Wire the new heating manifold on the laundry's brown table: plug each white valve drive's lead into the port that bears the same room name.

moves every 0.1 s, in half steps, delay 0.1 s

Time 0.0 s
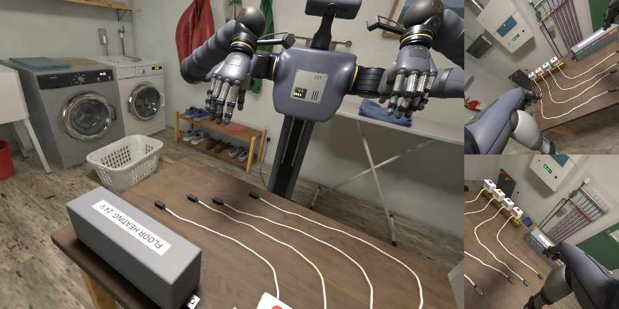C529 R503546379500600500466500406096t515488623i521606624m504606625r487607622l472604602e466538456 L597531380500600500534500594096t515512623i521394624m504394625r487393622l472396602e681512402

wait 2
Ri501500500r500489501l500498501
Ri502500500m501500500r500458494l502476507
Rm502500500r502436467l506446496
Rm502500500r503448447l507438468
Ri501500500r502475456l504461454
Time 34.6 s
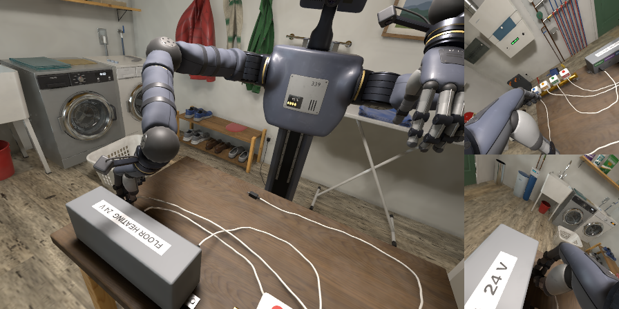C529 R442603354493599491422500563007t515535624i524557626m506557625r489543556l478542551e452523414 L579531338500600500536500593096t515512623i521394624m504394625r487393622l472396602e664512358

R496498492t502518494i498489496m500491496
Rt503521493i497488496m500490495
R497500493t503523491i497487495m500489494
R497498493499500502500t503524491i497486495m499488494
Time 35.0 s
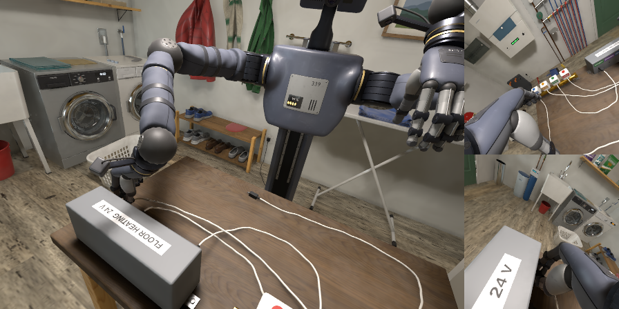C529 R441603353493599492422500563007t514535624i524557626m506557626r489543556l478542551e453524413 L579531339500600500536500593096t515512623i521394624m504394625r487393622l472396602e664512358

Rt504528488i497484494m499486493
R497498490500502500500t505533484i496481492m499484491
R497498488t505534484m499483491
R498496486497502500500
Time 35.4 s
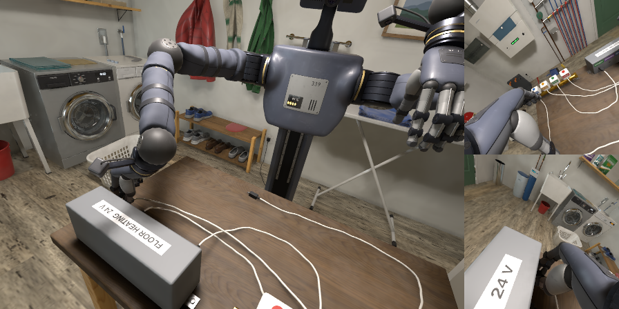C529 R441603353493599492423499564006t514536624i524557626m507557626r489543556l478542551e453524412 L579531339500600500536500593096t515512623i521394624m504394625r487393622l472396602e664512358

R496494482
R495496479
R495496479
hold
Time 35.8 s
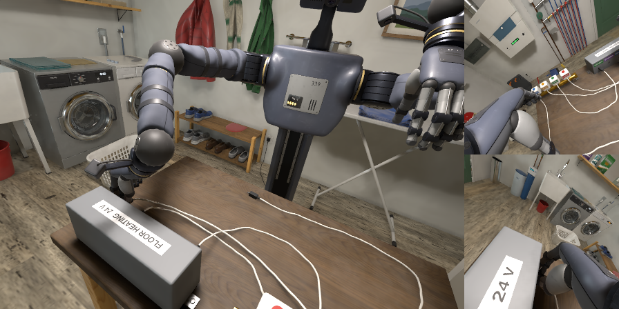C529 R441603353493600493424499565006t514537624i524557626m508558626r489543556l478542551e454525411 L579530339500600500536500593096t515512623i521394624m504394625r487393622l472396602e664512358

hold
R495494476
R496492472496500502500
R497490470497504500500
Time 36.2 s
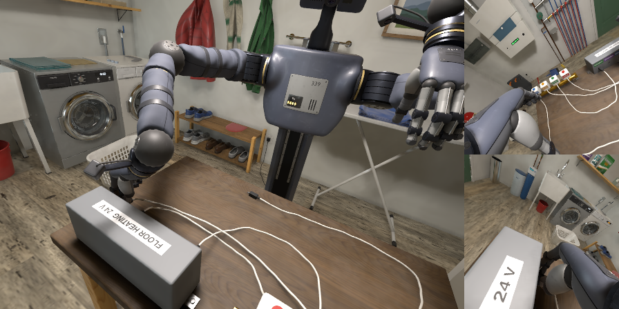C529 R441603352493600494425499566006t513537624i524558626m508558626r489543556l478542551e454525411 L579530339500600500536500593096t515512623i521394624m504394625r487393622l472396602e664512358

R495492469498506499500
R493496475493494503500
R491498479488482506500
R490498476492490504500i495479491m497480490
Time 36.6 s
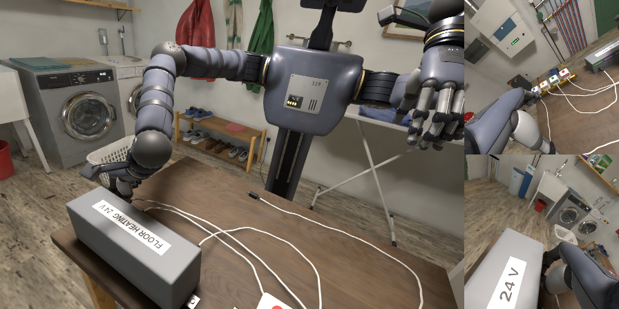C529 R441603351494600494425499566006t514537624i524558626m507558626r489543556l478542551e456525409 L579530339500600500536500593096t515512623i521394624m504394625r487393622l472396602e664512358

R493496473496502502500
R493496473494504501500
hold
R493496473493498503500
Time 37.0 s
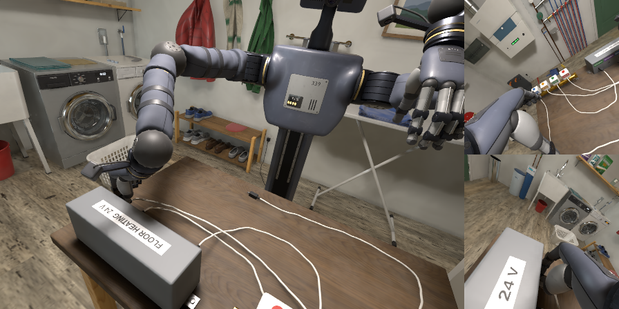C529 R441603352494600495425499566006t515537624i519559626m508558626r489543556l478542551e456525410 L579530339500600500536500593096t515512623i521394624m504394625r487393622l472396602e664512358

hold
R493496475
R496498485496498502500
R498500496498500499500m497481490
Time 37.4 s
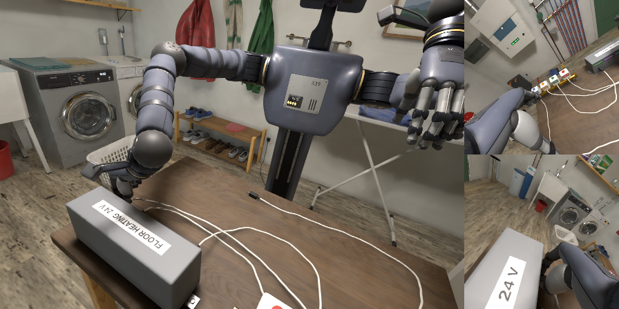C529 R441603352494600495425499566006t515537624i519559626m508558626r489543556l478542551e456525409 L579530339500600500536500593096t515512623i521394624m504394625r487393622l472396602e664512358

R501500498t503523490i502485494m498488493r500499502l500499501
R503500500500500500500t501504497i504499498m499501497r501498505l501499503
Rt501490500i503509499m500510499r501496507l501498507
R500500500t500487500i502511499m499511500r500498508l501498506 L500500500
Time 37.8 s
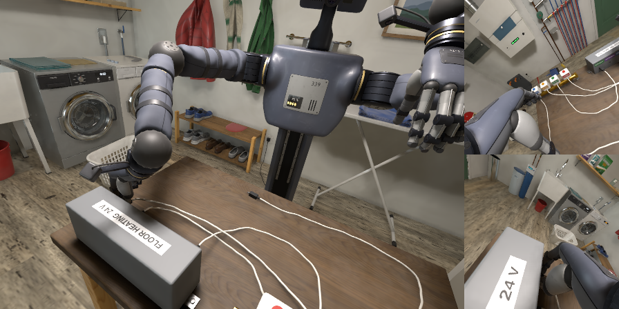C529 R441603351494600496425499567009t515536624i523560626m507559625r490542559l478541553e455525410 L579531338500600500536500593096t515512623i521394624m504394625r487393622l472396602e664512358

R499500502t499486501i501510499m499511501 L498500499
Rt500493501i501504500m499504501l500499502
Rt500499500i500500501l500500502
Ri500498501m500499500r500500501
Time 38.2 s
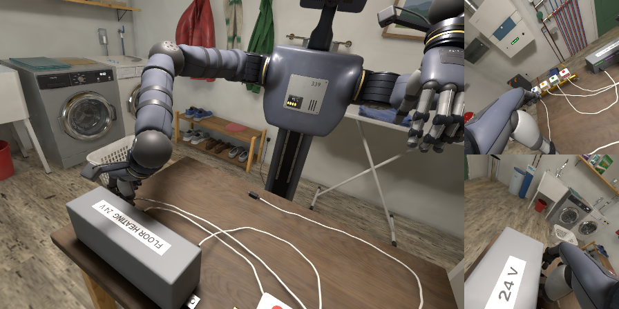C529 R441603352494600495425499567032t515523624i524570625m506570626r490540565l478539559e455525410 L579531338500600500536500593096t515512623i521394624m504394625r487393622l472396602e664512358

R502496501
R505480504 L502500501
R509462514500504500500
R525460538500518500500 L502498501
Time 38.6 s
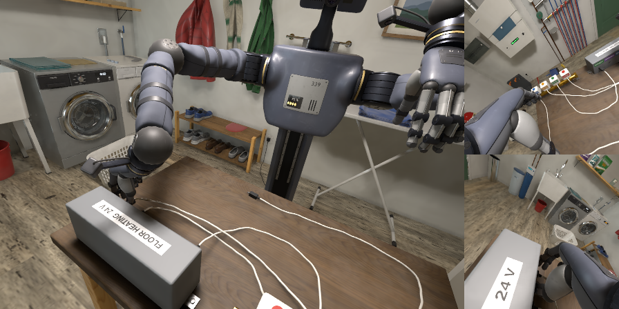C529 R441600353494600495426499567029t515525624i524568626m506569625r490540566l478539560e454524411 L579531338500600500536500593096t515512623i521394624m504394625r487393622l472396602e664512358

R544470559500534500500e484474525
R569486558499544502500
R592498547499548502500
R604506534502548501500
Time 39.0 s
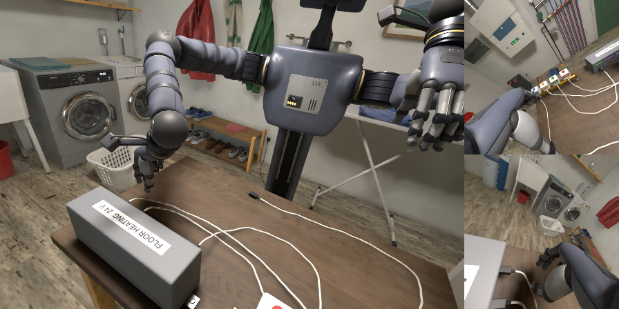C529 R453594364492600496446499584029t515525624i524568626m506569625r490540566l478539560e452519415 L579531339500600500536500593096t515512623i521394624m504394625r487393622l472396602e664512358

R608510524502548501500
R610512523502548501500
R610512523500548500500
R610512523499548502500e524510473
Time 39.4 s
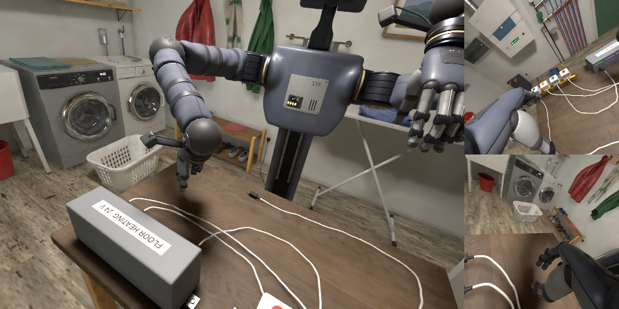C529 R477596370489599499479499598029t515525624i524568626m506569625r490540566l478539560e455522410 L579531338500600500536500593096t515512623i521394624m504394625r487393622l472396602e664512358

R608510521500548503500
R611510521500546500500
R611512521500546500500
R610512523500548500500
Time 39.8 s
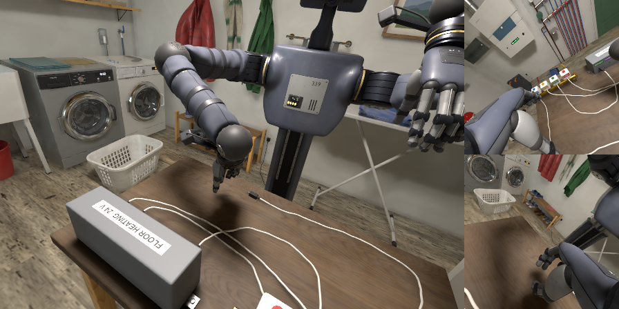C529 R500598375488599503515499599029t515525624i524568626m506569625r490540566l478539560e460524405 L579531338500600500536500593096t515512623i521394624m504394625r487393622l472396602e664512358

R608512521500548500500
R601512521500544500500
R589510517500538500500
R565506513500528500500
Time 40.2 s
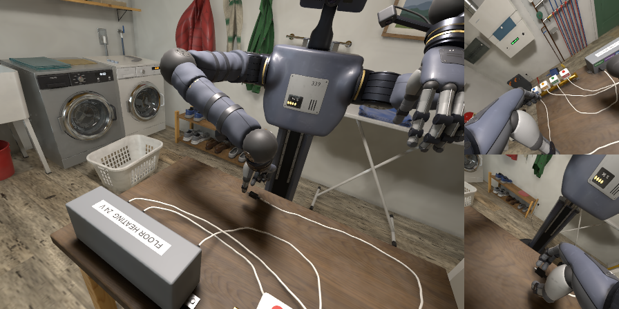C529 R523601380488599507547500588029t515525624i524568626m506569625r490540566l478539560e465528401 L579531338500600500536500593096t515512623i521394624m504394625r487393622l472396602e664512358

R543504509498518499500
R521502505498510499500
hold
hold
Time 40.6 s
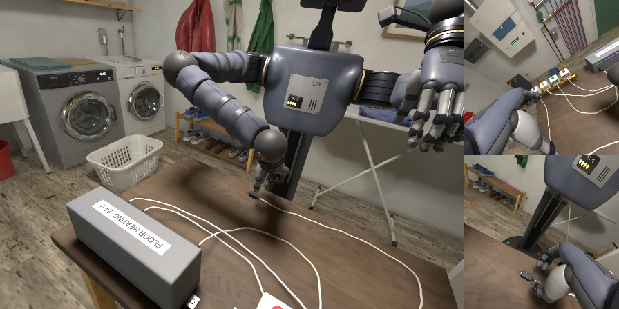C529 R531601381489599508557500582029t515525624i524568626m506569625r490540566l478539560e467529399 L579531338500600500536500593096t515512623i521394624m504394625r487393622l472396602e664512358

hold
R496518502
R492534504
R490540503e501514498
R493540503500498500500t500503500i500494499m500496500
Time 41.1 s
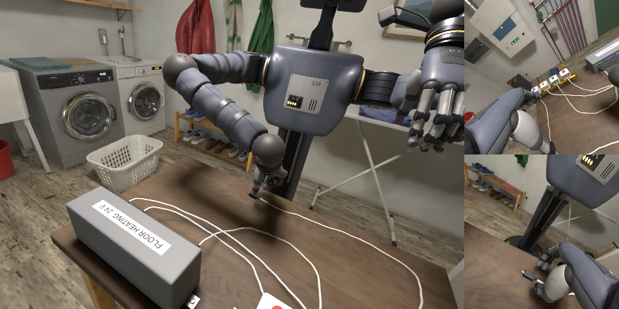C529 R530605382489599508557500582029t515525624i524568626m506569625r490540566l478539560e466531400 L579531338500600500536500593096t515512623i521394624m504394625r487393622l472396602e664512358

R497530500t500511501i500493500m500489500
R500520500
R502510501t500504500i500495500m500494500
R500506500t500503499m500498500
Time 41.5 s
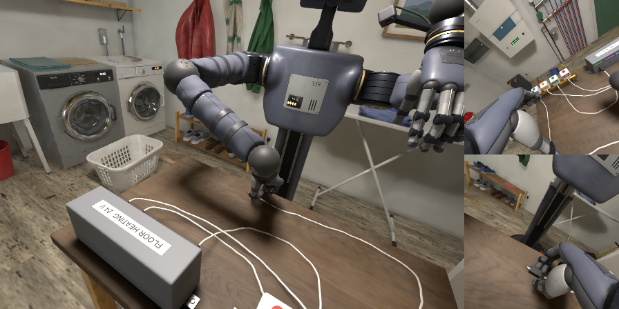C529 R529612382489599508556500583014t515532625i524562626m506561625r490540566l478539560e467533399 L579531338500600500536500593096t515512623i521394624m504394625r487393622l472396602e664512358

Rt501510496i499493498m500495498r500500498l501500498
Rt502520493i498491497m500492497r500500497
Rt502523491i498489496m499490496l501500497
Rt502521492r500500497l501500497
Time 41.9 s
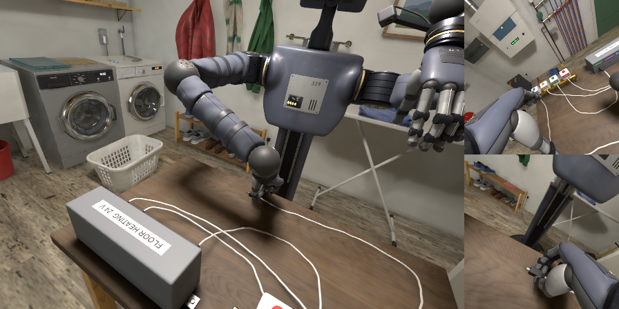C529 R529612382489599508556499583009t515535624i524559625m507559624r490540565l479539558e467534399 L579531339500600500536500593096t515512623i521394624m504394625r487393622l472396602e664512358

Rm499490496r500500497
Rt503519493i498489496r500500497l501500498
Rr500500497l500500498
Rl500500498
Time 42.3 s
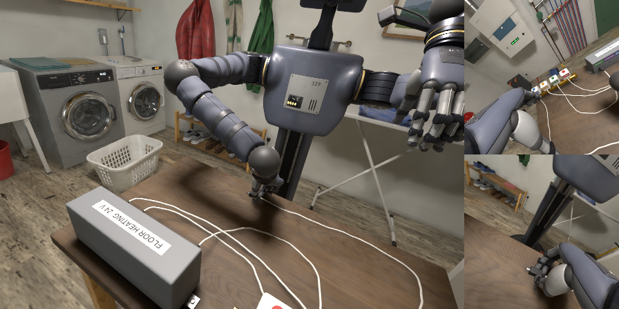C529 R529612382489599508556500583007t515536624i524559625m506558624r490540560l479539555e467534399 L579531339500600500536500593096t515512623i521394624m504394625r487393622l472396602e664512358

Rr500501497l500500498
R497492498500496500500
R497474498500488500500r500501498l500501498
R491460496500476500500t503516494i498490496m500492496r500501498
R479456492499466502500t502514495i498492497m500493497
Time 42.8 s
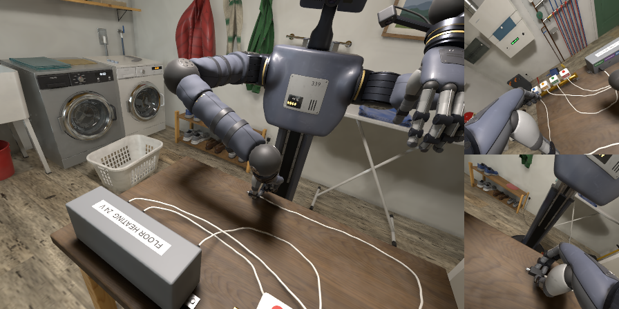C529 R529610382489599508552499585007t515536624i524559625m506558625r490540558l479540553e468532399 L579531338500600500536500593096t515512623i521394624m504394625r487393622l472396602e664512358

R460466481499456502500r500501499l500501499
R441482472500444500500r499502499
R429492466500438500500t502517494i498491497m499492497l500501499
R424496465500438500500t502519493i498490496m499491496
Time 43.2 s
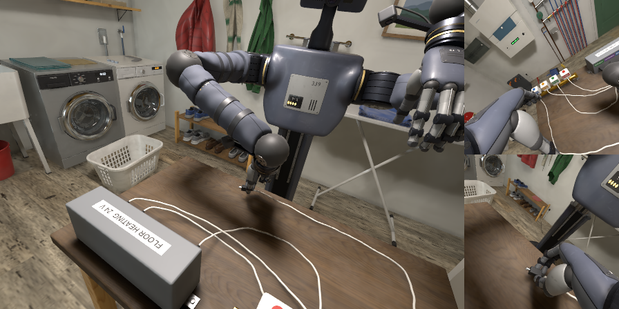C529 R520603378487599502521500598008t515536624i524559625m507558625r490542556l478541551e469527398 L579531338500600500536500593096t515512623i521394624m504394625r487393622l472396602e664512358

R423496466500438500500t503521492i498489496m499490496
R423496466499436502500
R423496464499436502500
R423496464500436503500
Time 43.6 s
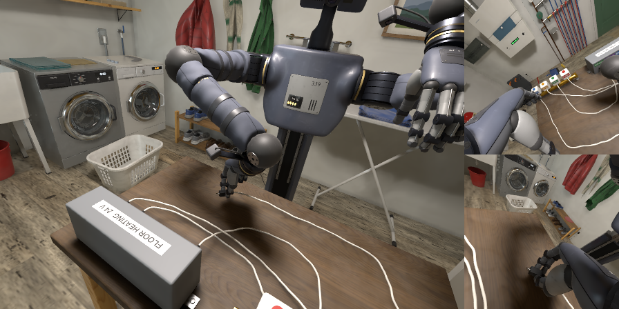C529 R503602370488599496473501596007t515537624i524559625m506558625r490543556l478542551e469525398 L579531338500600500536500593096t515512623i521394624m504394625r487393622l472396602e664512358

R424496465499438502500e484474515
R426496466499438502500
R433494469499444502500
R444496474500454500500
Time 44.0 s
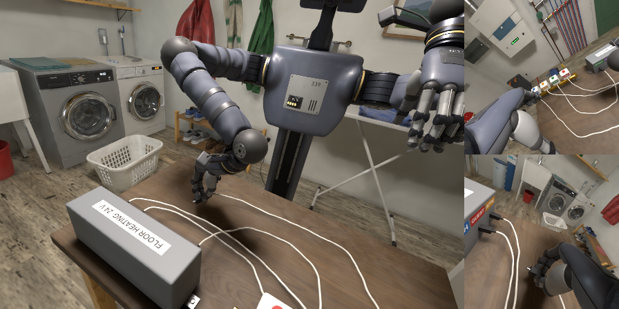C529 R487601361490599491431500573007t515537624i524559625m506558625r490543556l478542551e465520402 L579531338500600500536500593096t515512623i521394624m504394625r487393622l472396602e664512358

R459498482500466500500
R472500487499478502500
R486498492499488502500t502514495i498492497m500493497
hold
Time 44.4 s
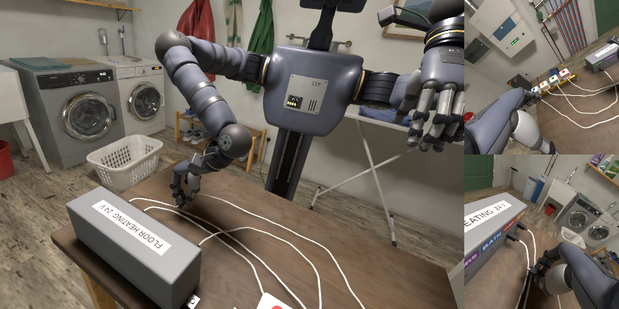C529 R477600357493599488414500552007t515537624i524559625m506558625r490543556l478542551e461518406 L579531338500600500536500593096t515512623i521394624m504394625r487393622l472396602e664512358

R499500502
hold
hold
R492504484500502500500
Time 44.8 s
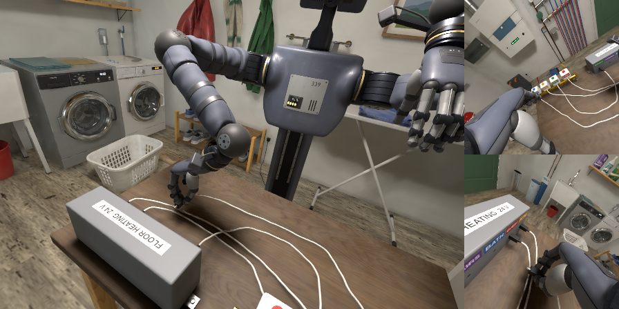C529 R476600357493599488413500550007t515536624i524559625m506558625r490543556l478542551e460517406 L579531338500600500536500593096t515512623i521394624m504394625r487393622l472396602e664512358

R482506467501506498500
R474510451501510498500
R468512442501510498500
R470508446501508498500t502516494i498491497
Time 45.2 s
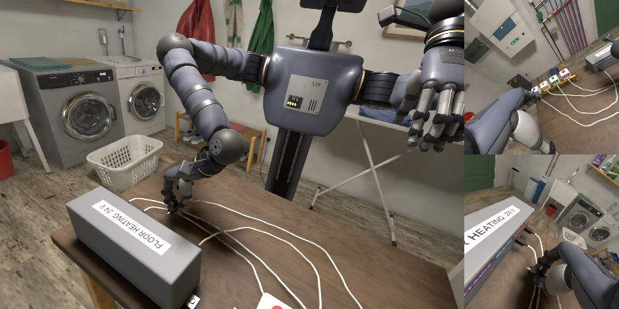C529 R473601350493599489416500554007t515536624i524559625m506558625r490543556l478542551e463520404 L579531338500600500536500593096t515512623i521394624m504394625r487393622l472396602e664512358

R477504456501506498500t502518494i498490497m499491496
R485502469t502520492i498489496m499490495
R490500480t502521492i498488496
R491500486499500502500t502518493i498489496m500491496
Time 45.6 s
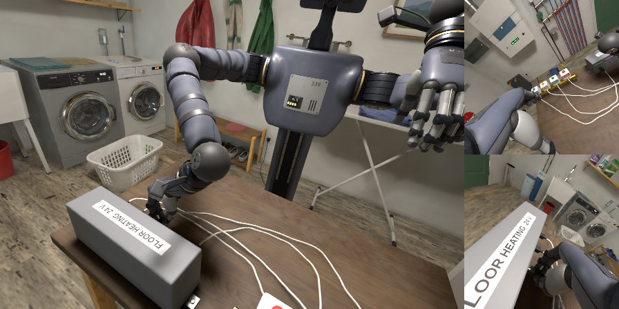C529 R467603340494599491418500558007t515536624i524559625m506558625r490543556l478542551e468524399 L579531338500600500536500593096t515512623i521394624m504394625r487393622l472396602e664512358

R492500487t502514495i498491497m500493497
R494500491
Rt502517494i498490497m500492497
Rt502519493i498489496m500491496
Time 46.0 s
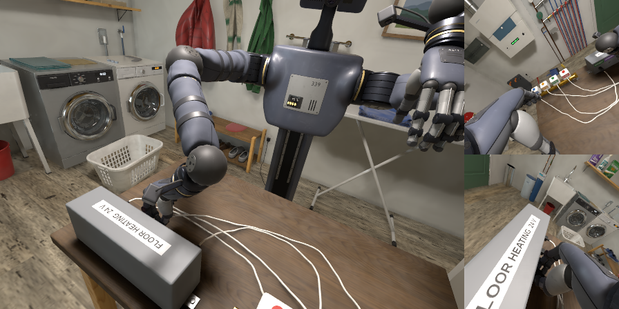C529 R466603338494599491418500558007t515536624i524559625m506558625r490543556l478542551e469525398 L579531339500600500536500593096t515512623i521394624m504394625r487393622l472396602e664512358

Rt503521491i498488495m500490495
Rt503525489i497485494m500488494
R499498492500502500500t504530486i497483493m500485492
R498496489t504531485
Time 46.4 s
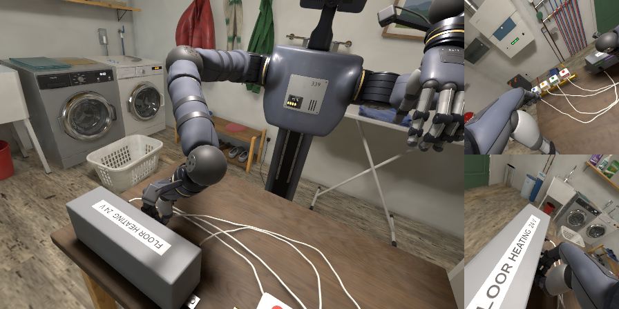C529 R466603338494599491418500558007t515537624i524559625m506558625r490543556l478542551e469525398 L579531339500600500536500593096t515512623i521394624m504394625r487393622l472396602e664512358

R498496486497502500500
R495496484497502500500t504531485i496482493m498484492
R495496484
R496496485
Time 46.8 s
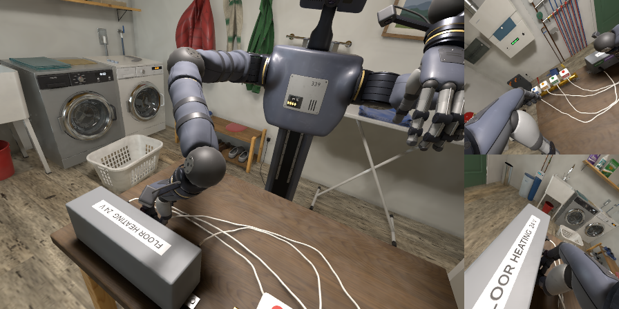C529 R466603337494599492420500560006t516537624i524560626m507558625r490543556l478542551e470526397 L579531339500600500536500593096t515512623i521394624m504394625r487393622l472396602e664512358

R497498488
hold
hold
hold
R494498488
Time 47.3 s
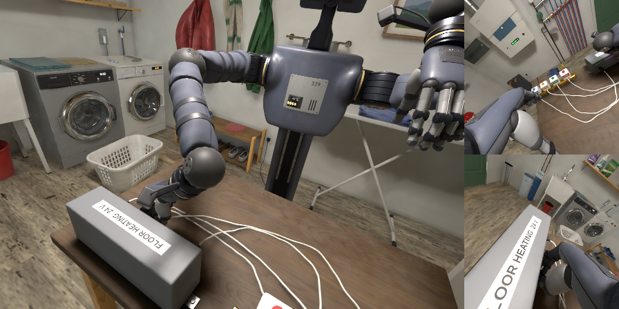C529 R466603337494600492420500560006t515538623i523560626m505558625r490543556l478542551e471526397 L579530339500600500536500593096t515512623i521394624m504394625r487393622l472396602e664512358

R493498485497500500500
R493498483500506500500
R492498480500508500500
R491498481493496503500
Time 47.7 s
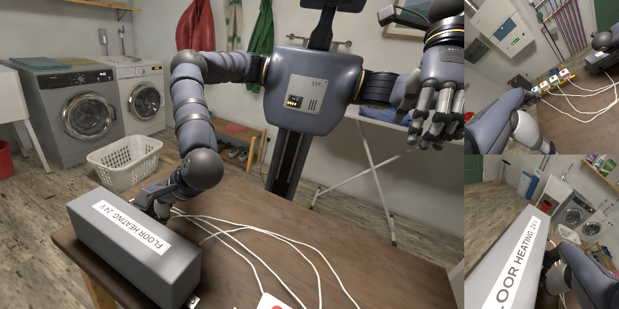C529 R465603336494600494422499562006t514538623i522560626m505558625r490543556l478542551e472527396 L579530339500600500536500593096t515512623i521394624m504394625r487393622l472396602e664512358

R489500485489484505500
R489500482493492503500
R491498479497504500500
R491498479499506502500
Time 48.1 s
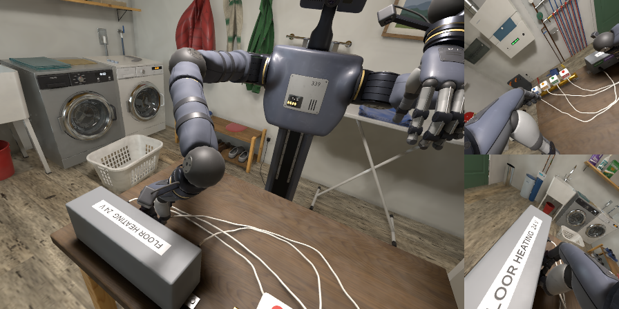C529 R465603337494600492419500559006t513539623i522560626m505558625r490543556l478542551e471527397 L579530340500600500536500593096t515512623i521394624m504394625r487393622l472396602e664512358

hold
hold
hold
R495500489497500500500
R498500496498500499500t506529486
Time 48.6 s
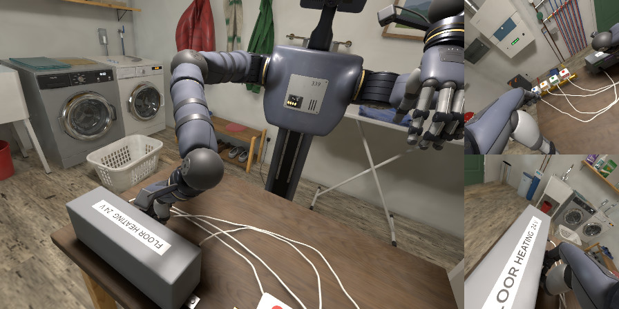C529 R465603336494600493421499561006t513539623i522560626m505559625r490543556l478542551e472527396 L579530339500600500536500593096t515512623i521394624m504394625r487393622l472396602e664512358

R498502499t504520491i499487495m501489494r500499502l500499501
R500502500t502502498i500499498m501501498r500498507l501499503
Rt501488501i501508499m501509500r500498506l501498507
R500500497500500500500t501486501i500509500m500510501r500499508l501499505
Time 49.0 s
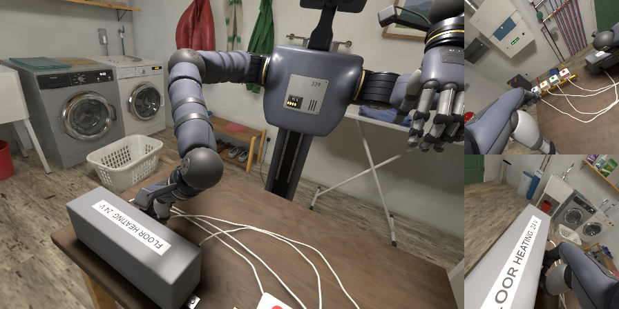C529 R465603337495600493421500561007t514538623i523561626m506559625r490542558l478541552e471527397 L579531338500600500536500593096t515512623i521394624m504394625r487393622l472396602e664512358

Rt501485501i500508500m500510501
Rt500494500i500503500m500505500r500499503l500500502
Rt500499500m500501500r500500501
Rm500499500l500500502
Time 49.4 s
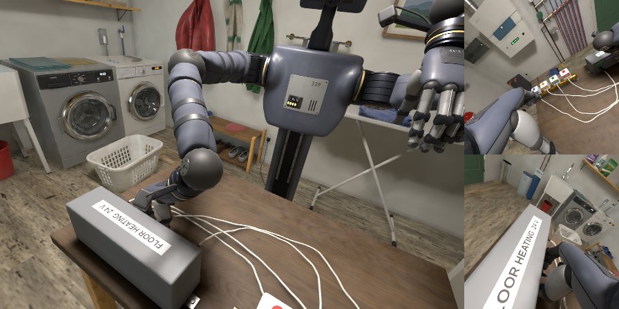C529 R465603336495600493421500561032t515523624i523570625m506570625r490540566l479540557e471527397 L579531338500600500536500593096t515512623i521394624m504394625r487393622l472396602e664512358

hold
hold
R502482504
R508466513
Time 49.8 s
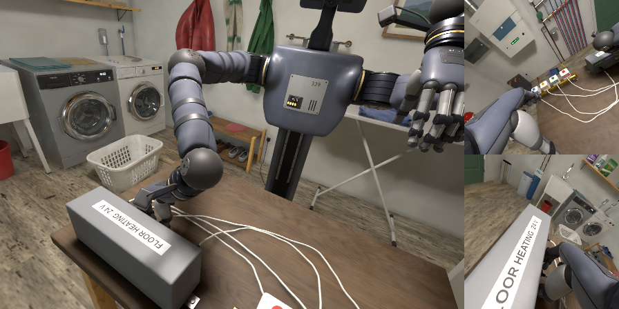C529 R465603337495600493421500561030t515524624i523569625m506569625r490540566l478540559e471527397 L579531338500600500536500593096t515512623i521394624m504394625r487393622l472396602e664512358

R518462533
R528464553t500496500i500504500m500504500
R538466567499494502500e464456536
R540466574496490502500t500495500i500504500m500505500e463454540
